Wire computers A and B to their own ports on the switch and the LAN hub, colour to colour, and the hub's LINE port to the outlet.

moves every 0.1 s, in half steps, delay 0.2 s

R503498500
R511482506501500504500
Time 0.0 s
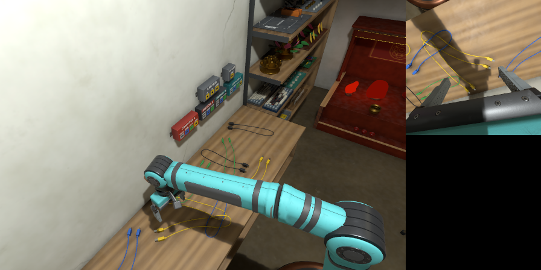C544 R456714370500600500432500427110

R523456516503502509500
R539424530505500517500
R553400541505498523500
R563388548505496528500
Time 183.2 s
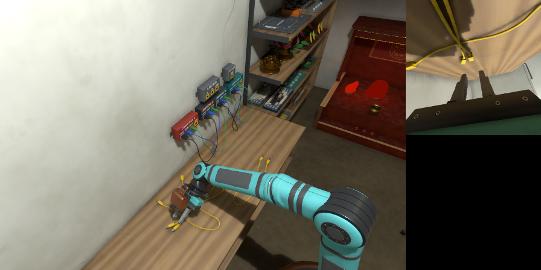C544 R457746375445562444571500430027

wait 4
R503496500
hold
hold
R496502499500488500473
R490506496500474500500
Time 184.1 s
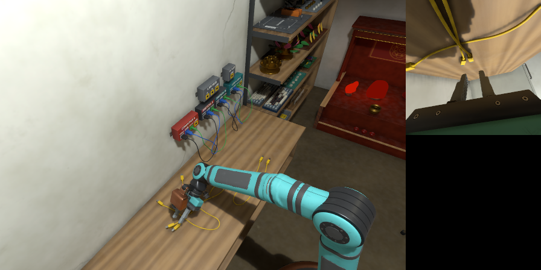C544 R457747375445562444572500430027

R485512493500464500500
R485512492500460500500
R485510491500458500500
R485512493500458500500
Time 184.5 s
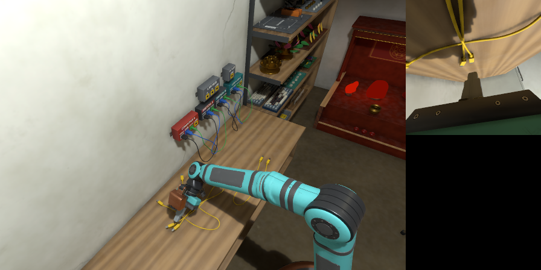C544 R455748375455562436582500442000

R483512492498458501500
R485514492498460501500
R490520494500470500500
R497526497500484500500
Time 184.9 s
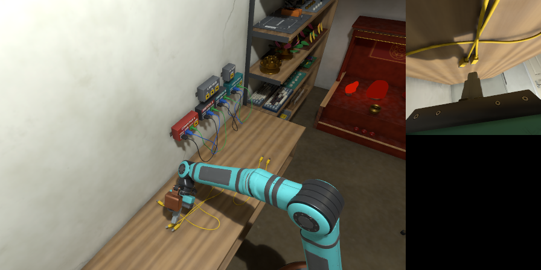C544 R452750374469562428592500460000

R501528497
R502522499
R502514499
R500506500500500500518
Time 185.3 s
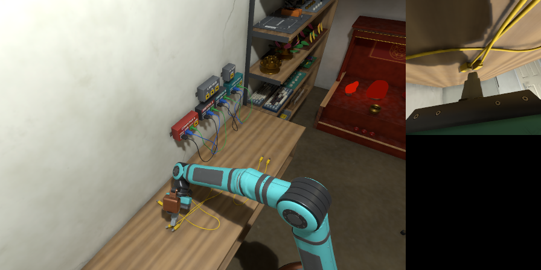C544 R451754373476562425595500469000

hold
hold
hold
R501500497500500500518
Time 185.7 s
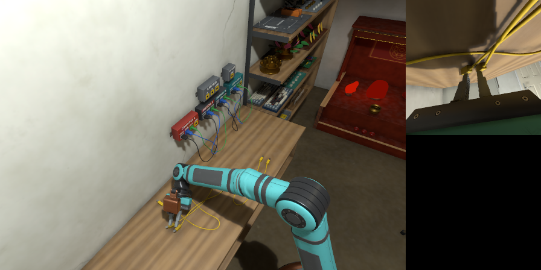C544 R451756373476562425595500469018

hold
hold
hold
R502500499500500500518
hold
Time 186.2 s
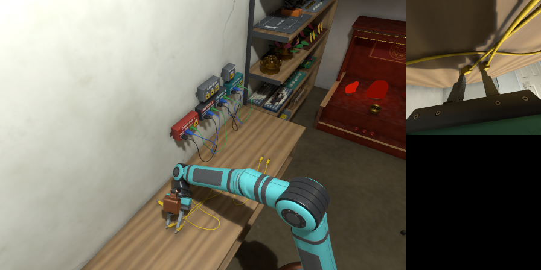C544 R451756373476562425595500469036

hold
hold
R501498497
R501486497
R502470499502500499486
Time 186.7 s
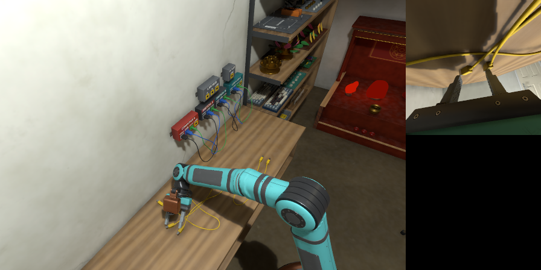C544 R451756373476561425595500469054

R504448507
R507436515
R507448515
hold
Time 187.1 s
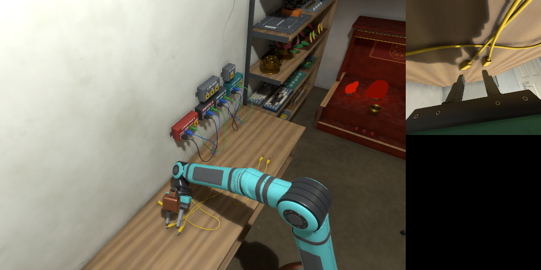C544 R451750374476562425595500469040

hold
R503494501500500500496
hold
hold
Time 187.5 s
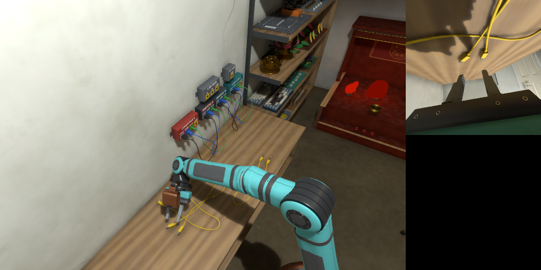C544 R452746375476562425595500469037

R502498499
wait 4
R500492500501510502491
R498488501501518504500
R498486501504530505500
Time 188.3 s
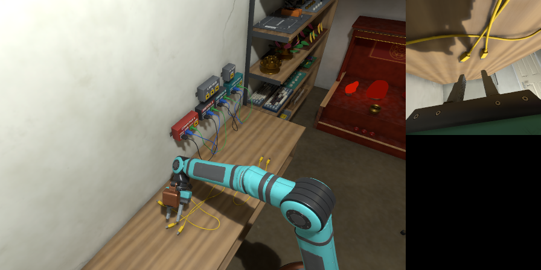C544 R452746375476562425595500469035

R498486501504538505500
R497490499503544503500
R497492499502546504500
R497496499499548503500
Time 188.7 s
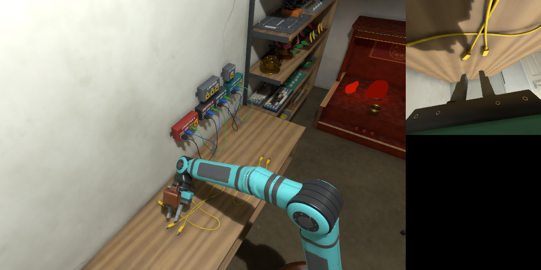C544 R452745376465562430590502457027

R500498500499548503500
R501498502498548501500
R501500502498548501500
R501502501496548501500
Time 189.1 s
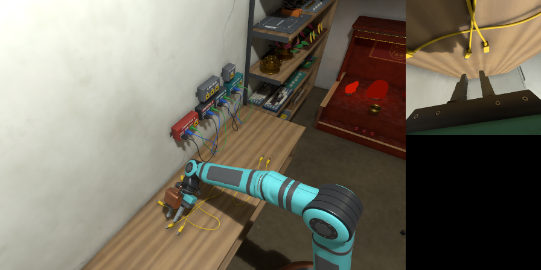C544 R451744376448562441576503435027

R501504501496546502500
R502506501494542501500
R502506501496538499500
R502510501496528500500
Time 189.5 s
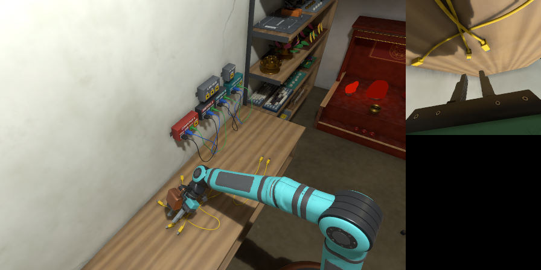C544 R451745376434561456557502418027

R502510501498520499500
R502506501498512499500
hold
hold
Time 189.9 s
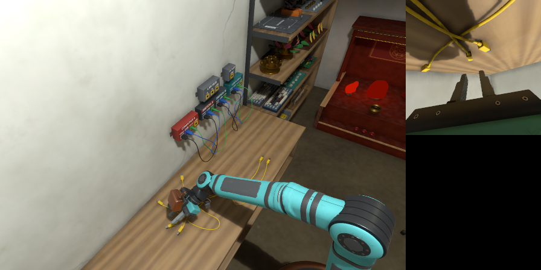C544 R451746376427560467541500409027

hold
R496512498
R493524497502500501500
R489534495
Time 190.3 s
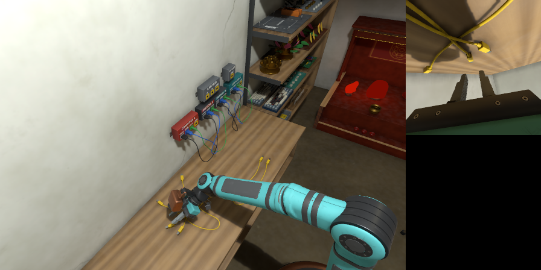C544 R451747376426560468539499408027

R487536495
R492540494
R495544496
R499540497
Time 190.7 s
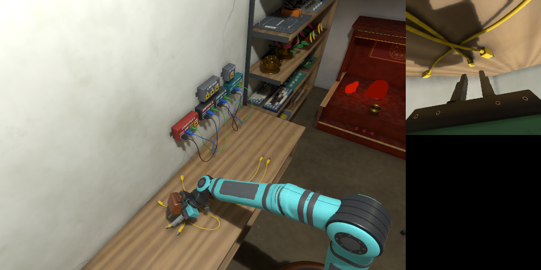C544 R449752376426560469539500408027

R501530498
R503516499
hold
hold
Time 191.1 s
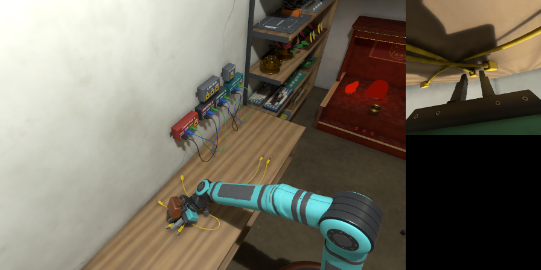C544 R448759376426560469539500408027

R502500501500500500473
hold
hold
hold
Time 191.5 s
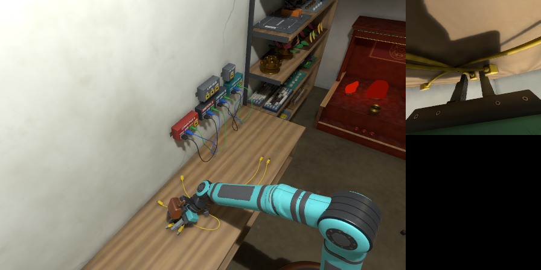C544 R448759376426560469539500408014

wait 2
R501464498506500502500
R501428498511500505500
R502388501519500506500
R504366502524500504500
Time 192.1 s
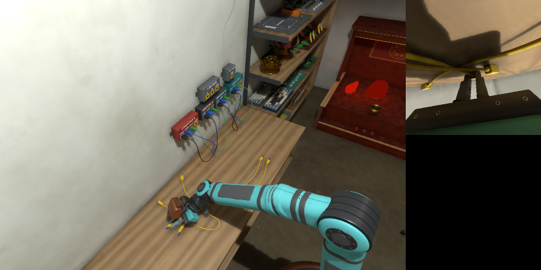C544 R448758376426560470539501408012

R505358504528500501500
R505354504530500500500
R504352506530502500500
R504350506530504500500
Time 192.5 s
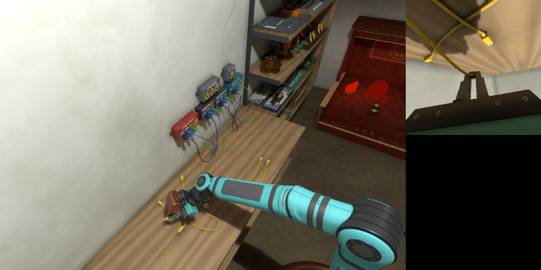C544 R449740376425562476539512409012

R506350507530506500500
R506350507532508501500
R508350508532510503500
R506350507532510502500
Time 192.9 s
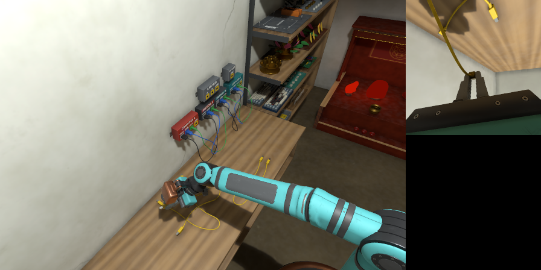C544 R449714377425565490537529412012

R508348507531512504500
R507348509532514506500
R507348509531514510500
R507346509530516511500
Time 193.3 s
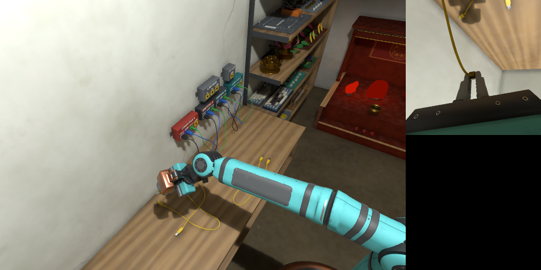C544 R450690379424565506532544416012

R509346510530516512500
R510344509529516514500
R512344510527518514500
R511346511527518516500
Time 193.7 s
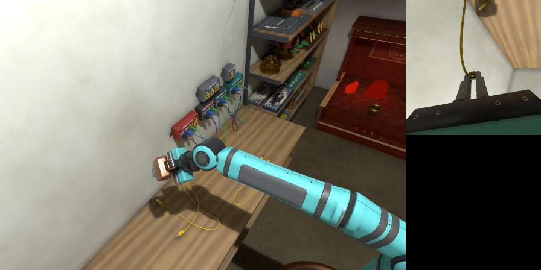C544 R451666380422558522522559423012

R510346511527518517500
R512344511527518518500
R515344510525518520500
R515342510526518521500
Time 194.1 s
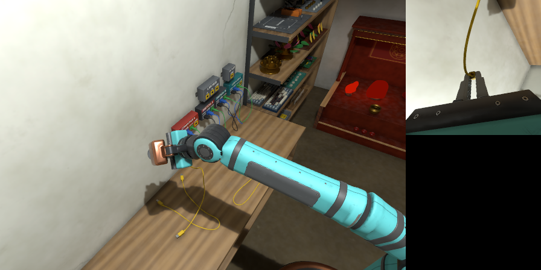C544 R452641382421548538510571431012

R517344513524518524500
R520344514526518524500
R523344517525520525500
R527344519523520525500
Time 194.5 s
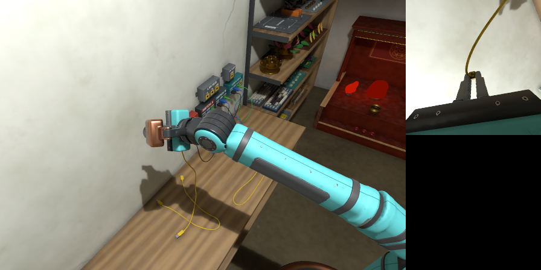C544 R454620384421535550497579439012

R536350525524522526500
R549362537522522525500
R572396559522528521500
R595432580520532516500
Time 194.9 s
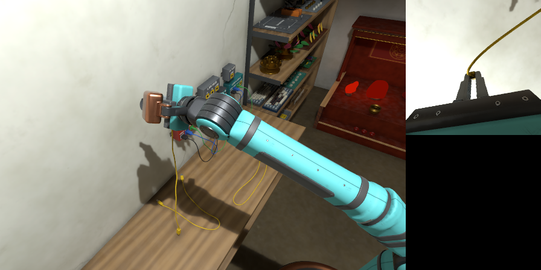C544 R459592388424515563478585453012

R609464597519536511500
R617478603516538507500
R617486609517538505500
R617488610517538504500
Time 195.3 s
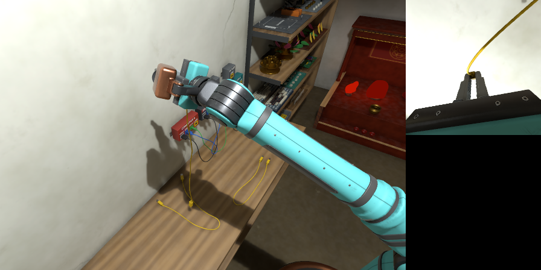C544 R470581398433502574465587466012

R616490611517538504500
R613492611517538502500
R611498612517536501500
R607504614517536499500
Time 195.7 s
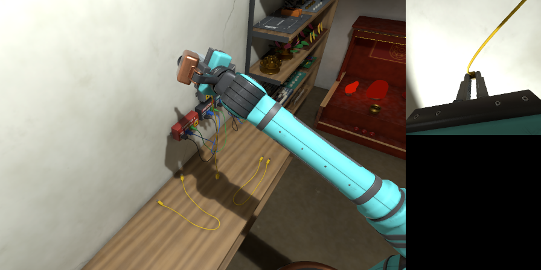C544 R489579416449493586457588482012

R603516617515534497500
R601524615513532496500
R594540615512530492500
R589554612510528490500
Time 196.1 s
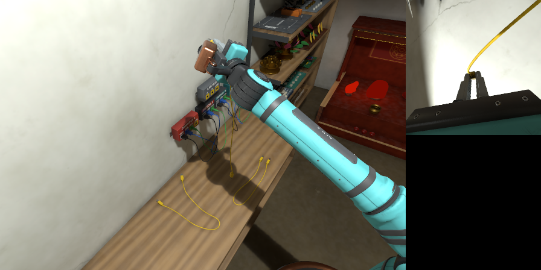C544 R507580436468484593455589500012

R581570609509526487500
R573582604505522485500
R565594597502520485500
R557606589501516483500
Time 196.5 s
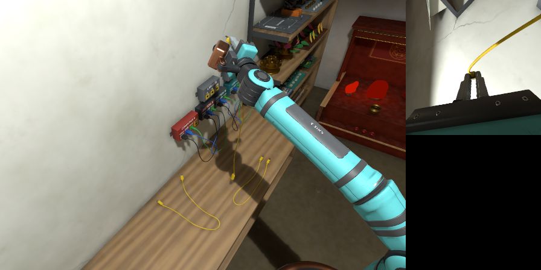C544 R521588454481480596461591512012

R550616579500512483500
R544622570496510482500
R535628561495506482500
R527632553492504482500
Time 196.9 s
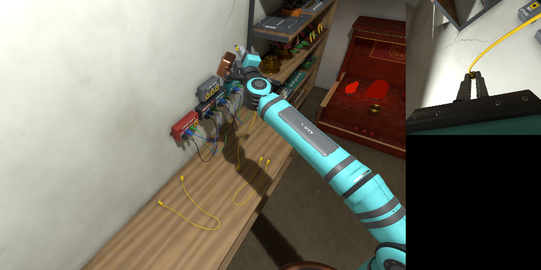C544 R529605469487480597471594515012

R521638548492500482500
R513640544491498482500
R503642541491496482500
R491642537489494481500
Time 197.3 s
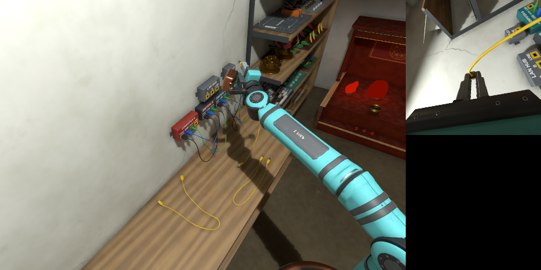C544 R534627478487485598481597512012

R477640538487492482500
R466636539488490484500
R449628545488488484500
R433618551490486485500
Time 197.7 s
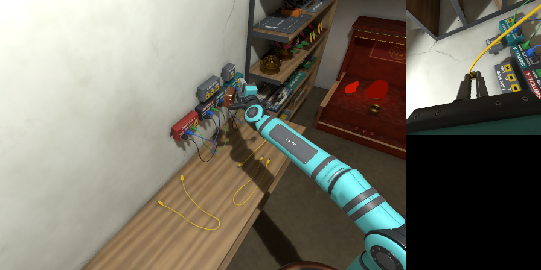C544 R533647484484491598490599507012

R420594557492486488500
R413570560493486492500
R418542555
R429522542498492498500
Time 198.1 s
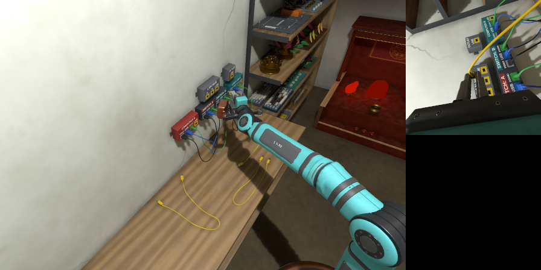C544 R523667492476498597498600501012

R455506528
hold
hold
hold
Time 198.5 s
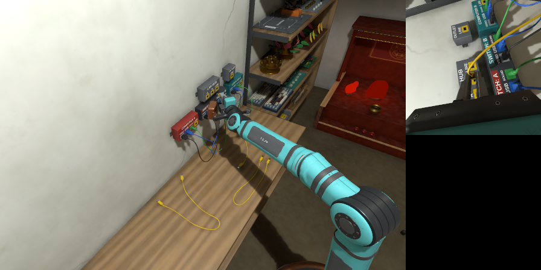C544 R511673501472501596499600499012

hold
hold
hold
R499496496
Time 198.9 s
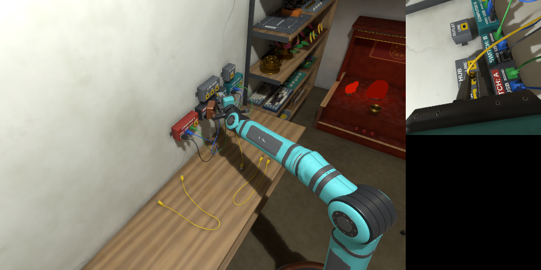C544 R510673501471501596499600499012

hold
hold
hold
hold
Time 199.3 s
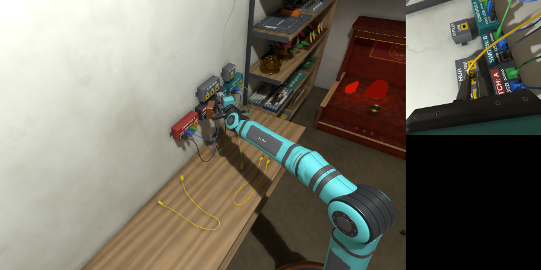C544 R510673501471501596499600499012

hold
hold
hold
hold
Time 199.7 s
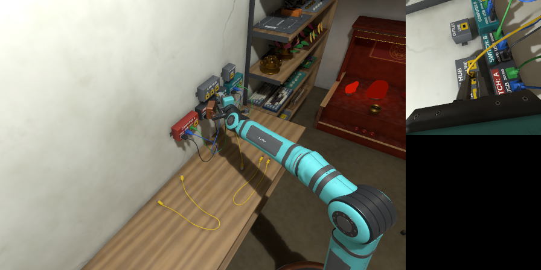C544 R510673501471501596499600499012

hold
R493496500502500499500
R486494505
R481494508503500498500
R482494508
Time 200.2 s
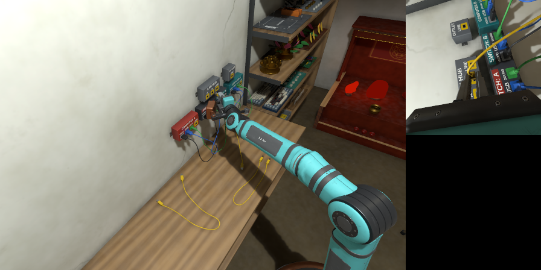C544 R510673501471501596500600499012

R483494507502500500500
R484496507
R484498509
R483500510
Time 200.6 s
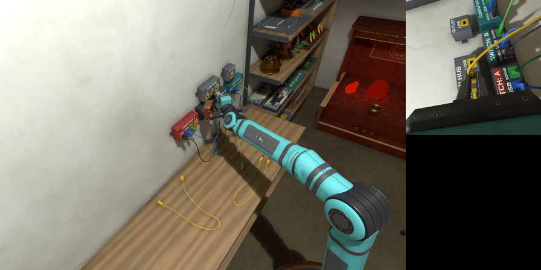C544 R507672503472500596500600500012

R482502513500498500500
R483502512
R484502514499498498500
R482504513
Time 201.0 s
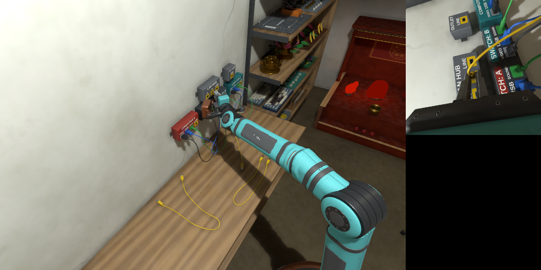C544 R505672504472499596500600501012

R485504511
R488502509
R496500502
R503498496500500500500
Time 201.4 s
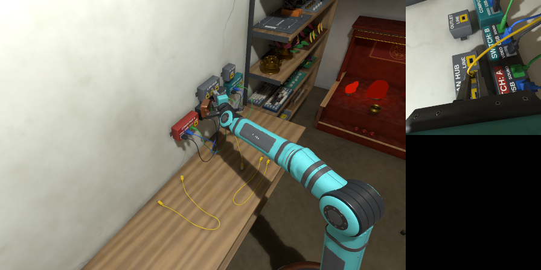C544 R504672505472499596500600501012

R504496495
hold
hold
R503496495500500500513
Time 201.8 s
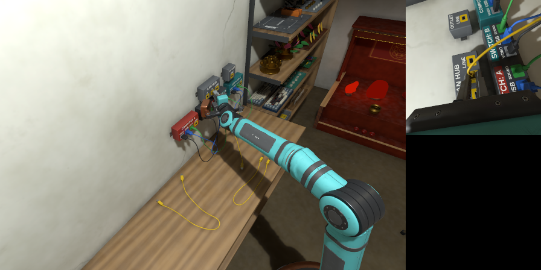C544 R504672505472499596500600501012

hold
hold
hold
R500496496
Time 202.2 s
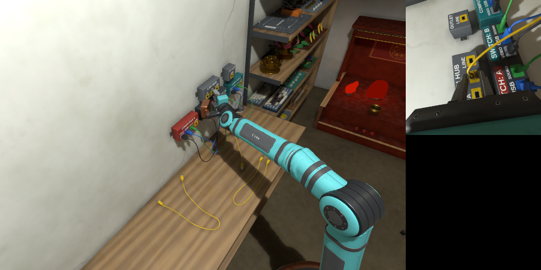C544 R504673505472499596500600501025

R501496487
R506498473499500503500
R517500454496502506500
R531506436492506512500
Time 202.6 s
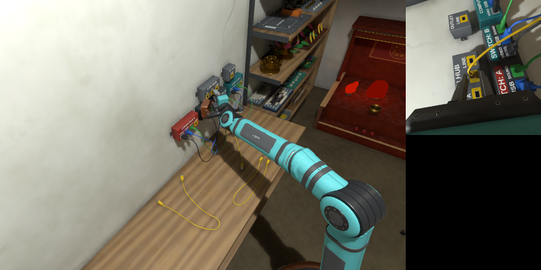C544 R505672503472500596500600501025

R539516422488512521500
R545526419482518529500
R542536425479522534500
R538544432476524535500
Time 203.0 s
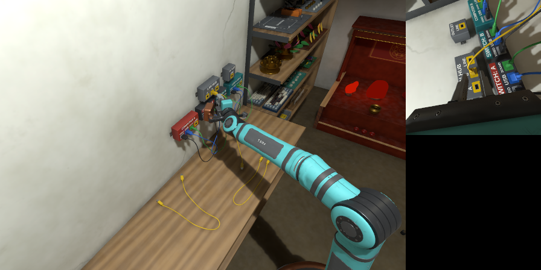C544 R509674494475502597493600496025

R536548440474524534500
R534552445471524532500
R530554450470524532500
R527556453468526531500
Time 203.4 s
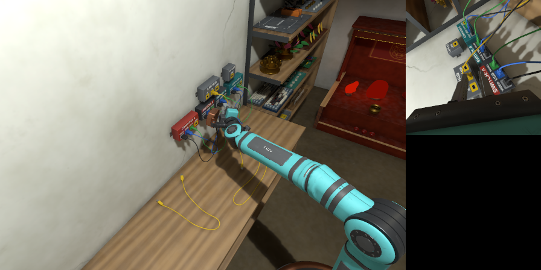C544 R516682483488512598470594484025

R524560458466526530500
R522558459467526528500
R522560459465524527500
R521560461465524527500
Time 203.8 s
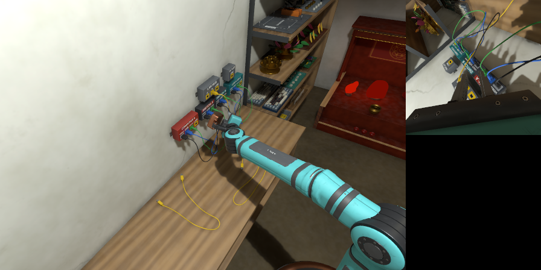C544 R520691477497526596454585475025

R520562463464522526500
R516562466464522526500
R516562466462522525500
R513562466462522525500
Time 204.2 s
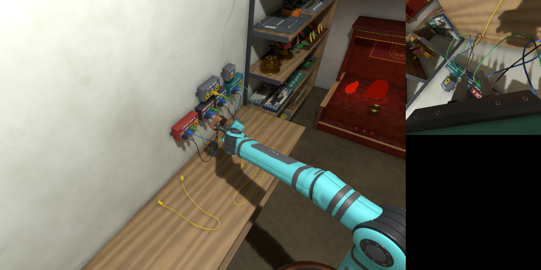C544 R523702470504547588437570466025

R512562468460520524500
R512564468460520524500
R509564469460518525500
R509564469461518525500
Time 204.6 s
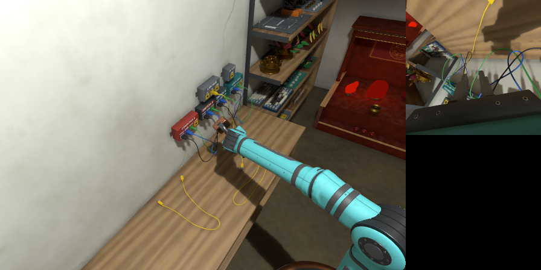C544 R525713465506565576424552461025

R505562471462516523500
R506558474463516522500
R504550478467512518500
R504540482474510514500
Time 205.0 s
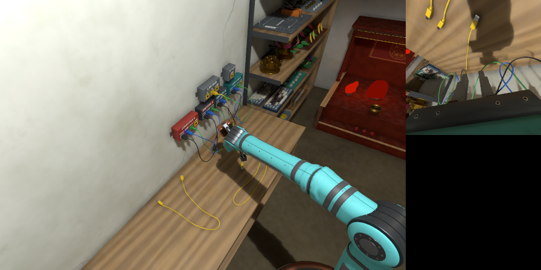C544 R527723461503580559414533460025

R503524488484506510500
hold
hold
hold
